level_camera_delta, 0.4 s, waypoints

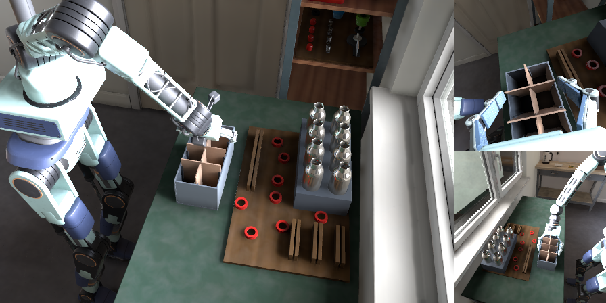R -38 977 934, 11 82 57, 98 0 -20, 124. Base. Camera 1101, 1 75 66, 100 -1 0

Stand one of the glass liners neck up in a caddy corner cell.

R508437495499504500460 B500500500
